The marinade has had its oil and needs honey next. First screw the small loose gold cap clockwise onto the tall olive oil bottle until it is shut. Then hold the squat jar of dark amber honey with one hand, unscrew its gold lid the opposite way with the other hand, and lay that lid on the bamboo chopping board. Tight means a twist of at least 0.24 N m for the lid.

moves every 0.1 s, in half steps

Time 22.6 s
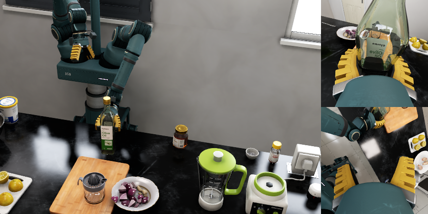C534 R423725675515591460452471417081e379665769 L455782622496524403400500504059e486705714

L500498500500500500500
hold
hold
hold
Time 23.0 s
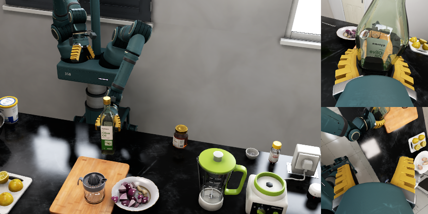C534 R423725675515591460452471417081e379665769 L455782622496524403400500504059e486705714

hold
hold
hold
hold
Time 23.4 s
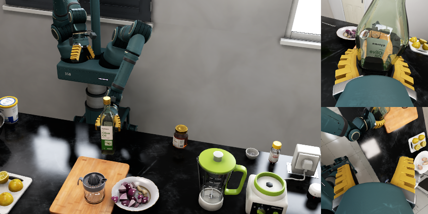C534 R423725675515591460452471417081e379665769 L455782622496524403400500504059e486705714

hold
L500500500500500500522
hold
hold
hold
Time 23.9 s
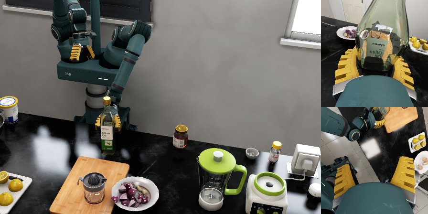C534 R423725675515591460452471417081e379665769 L455782622496524403400500504065e486705714

hold
hold
L501500504
L500500515
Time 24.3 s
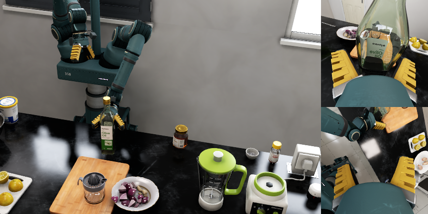C534 R423725675515591460452471417081e379665769 L455782623496524403400500504087e486705714

L503496532
L505490558502500501500
L521484575506496502500
L556488571515484507500
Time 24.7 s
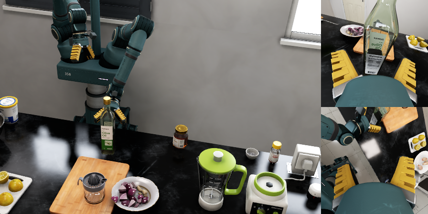C534 R423725675515591460452471417081e379666769 L457780634497526403400499503087e489699719

L587498556524474510500
L610506538528466511500
L619512522528460511500e510468535
L619514513527458508500e502478521
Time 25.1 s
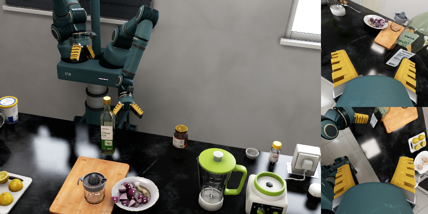C534 R423725675515591460452471417081e379666769 L479781643517544412403493478087e494690728

L616512510523458507500e502486515
L620512512519454506500
L619512513514452502500
L615510512511452497500
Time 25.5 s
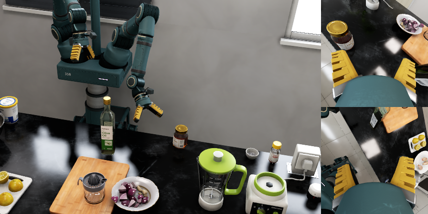C534 R423725675515591460452471417081e379666769 L505784646541556428416494447087e495689730

L607512512509456497500
L593510510506462495500
L573508508504470495500
L548506506501480496500
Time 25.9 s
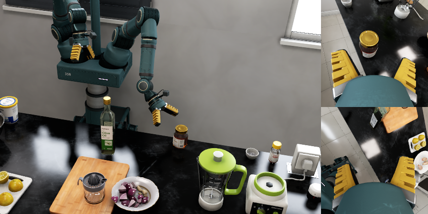C534 R423725675515591460452471417081e379666769 L525786648561558446434499425087e495692728

L524504503501488498500
L512500502501494498500
hold
hold
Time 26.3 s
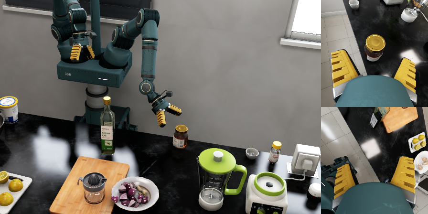C534 R423725675515591460452471417081e379666769 L529786648564558449438500422087e495693727

hold
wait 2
L506510494
L514522488
L520536481
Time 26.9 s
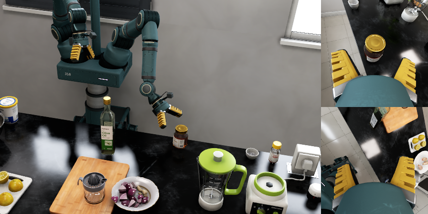C534 R423725675515591460452471417081e379666769 L530788647564558449438500422087e496695725

L526544477498500499500
L528544475
L531542474
L528534477
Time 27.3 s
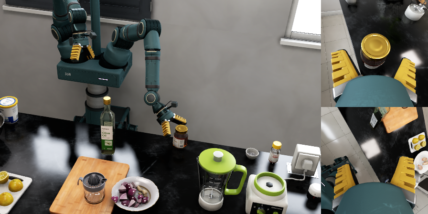C534 R423725675515591460452471417081e379666769 L536798642564557449438500422087e498705720

L524526482
L514516488
L508510494
L503504497
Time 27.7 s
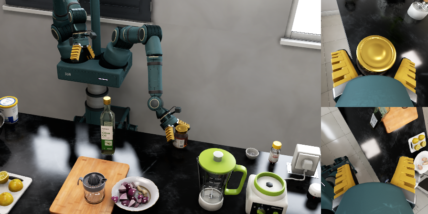C534 R423725675515591460452471417081e379666769 L540802639564557449438500422087e499710717

hold
hold
hold
L500500500500500500460
L502500501500500500460
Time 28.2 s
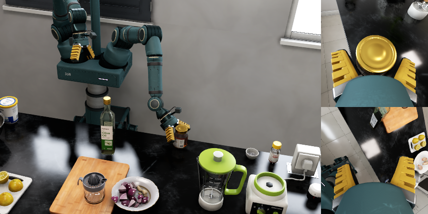C534 R423725675515591460452471417081e379666769 L540802639564557449438500422087e499710717

L502500501500500500460
hold
L500500500500500500460
L498500499500500500490
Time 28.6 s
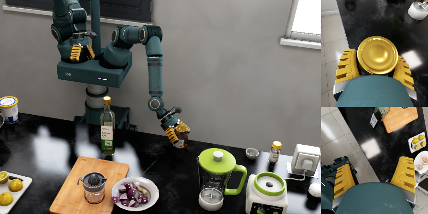C534 R423725675515591460452471417081e379666769 L540802639564557449438500422065e499710717

L498492499500500500490
L498480499500500500490
L494470500500500500490
L482472505
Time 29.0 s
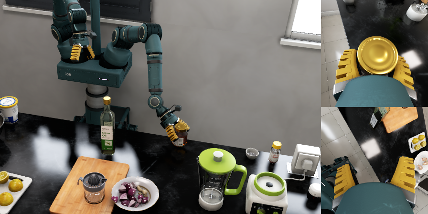C534 R423725674515591460452471417081e379666769 L539799639564558449438500422065e499708718

L460476509
L436486512
L421494513
L412498515
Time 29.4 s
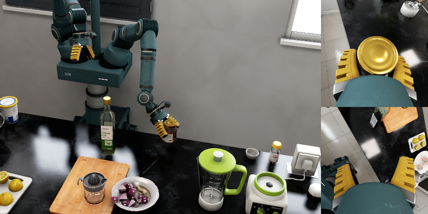C534 R423725674515591460452471417081e379666769 L525796641564557449438500422065e494703719

L409500518
L405498517
L411498517e459488490
L416498514
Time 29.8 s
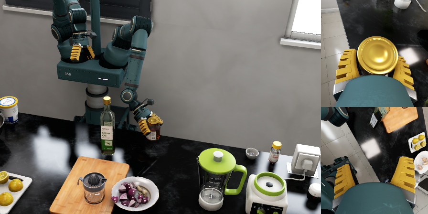C534 R423725674515591460452471417081e379665769 L505796645564557449438500422065e487700718

L434502511
L455510509
L475516505
L493520502
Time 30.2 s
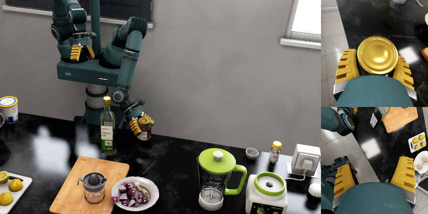C534 R423725674515591460452471417081e379665769 L497799646564557449438500422065e482700715

L499518502
L502514501
L500508500
hold
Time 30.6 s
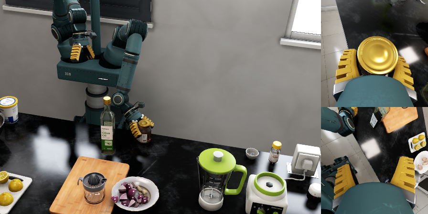C534 R423725675515591460452471417081e379665769 L497802646564557449438500422065e482703714

hold
R500500500500500500507 L500500500500500500513
hold
hold
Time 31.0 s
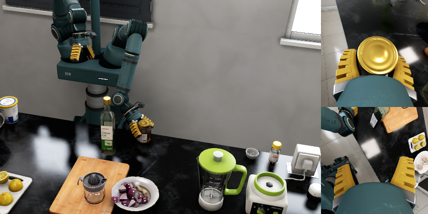C534 R423725675515591460452471417081e379665769 L497802646564557449438500422065e482703714

hold
hold
hold
L498500501
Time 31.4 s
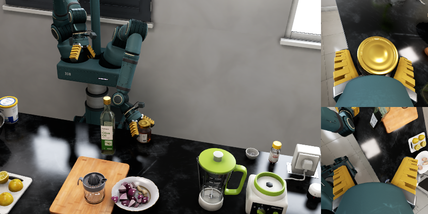C534 R423725675515591460452471417087e379665769 L497802646564557449438500422081e482703714

L491494508
L483484516
R502504501499500498500 L467466527504502499500
R506512500497502495500 L455450537511508499500
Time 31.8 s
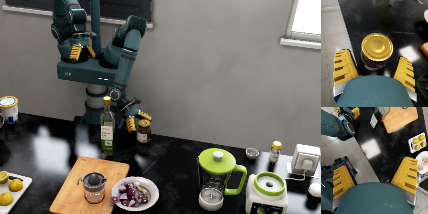C534 R423726674516590460452471417087e379665769 L491797651563558449437502423081e481699716

R511526497493504489500 L467446527528520498500
R516538496490506484500 L488452513545532497500
R519546493489506482500 L504460499551540499500
R521550492487506479500 L511466493548544500500
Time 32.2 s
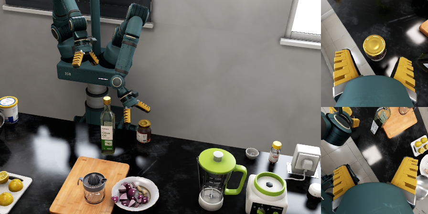C534 R427734673524585453445471421087e379665768 L489787653553572455420524445081e482688725

R521550494488508478500 L515470492544544501500
R521550494488508478500 L516472490542546500500
R523550494489506480500 L518476489539546502500
R523550494490506478500 L519476487539550503500e553508518
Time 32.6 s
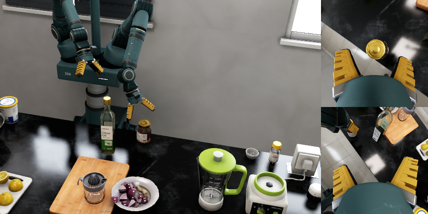C534 R432745672534576444437475427087e380667765 L493781651538585464408534483081e488684730

R523550492488506478500 L521476487538552505500e570520517
R527552494488506478500 L522476490536556505500e562524515
R530552492488504478500 L517478491532560504500e546522508
R530552492489504476500 L511484491529564501500
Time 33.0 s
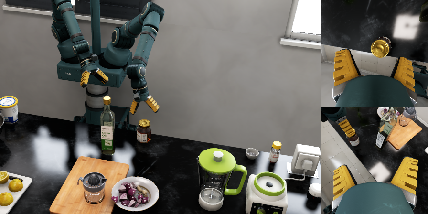C534 R438756670544564437430480432087e380672757 L497776649522594474410530531081e500689734

R532548491488504478500 L507490492525564499500
R536550492488504478500 L506494495523566499500
R540546493489502480500e494546446 L505496497520564498500
R540546493489502480500e490554443 L503498497518566495500
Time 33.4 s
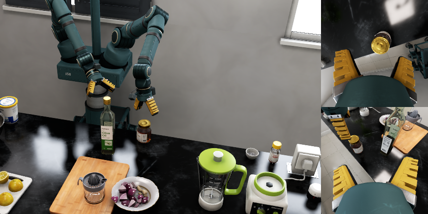C534 R446767669551551431425486435087e379681746 L498775648513597482436523574081e505693733

R538544491489502480500e498556445 L501500496516566495500
R543542490489502482500e511556451 L501500498516566496500
R547540491488502484500e520556456 L502502499514568496500
R548538494490500484500e526556462 L501502498512568495500
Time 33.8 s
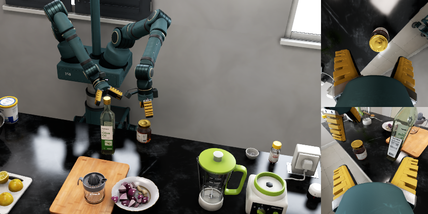C534 R455776667556538426423491437087e381693736 L498775647509599487481514597081e508697732

R547536491490500484500 L498504499511566497500
R547536491490502486500 L496502499511566497500
R549536492490502486500 L498504499511568497500
R550534492490500486500e522566469 L499504498511566499500
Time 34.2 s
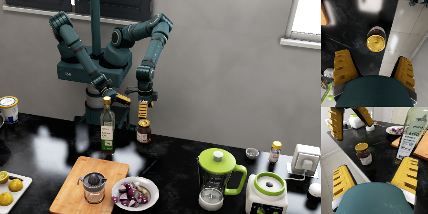C534 R466784665559526423422495438087e388705729 L497775647506600492531506595081e511702730

R550534492490500486500e516572469 L498504499511568499500
R549532490490500486500 L498504499508566500500
R550532492489500488500 L498504499508566500500
R549532492489500488500 L498504499508566502500
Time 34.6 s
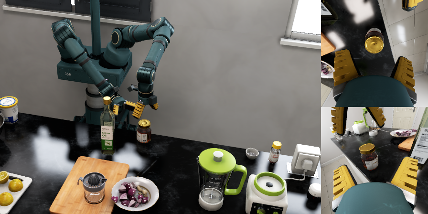C534 R477791663560515422421497439087e393720724 L497776647502600497572501569081e513706729

R546530493491500489500 L498502499506562502500
R537526495493500489500 L498504499506552502500
R528518498494500492500 L500502500504538501500
R518512497495500494500 L498500499502524501500
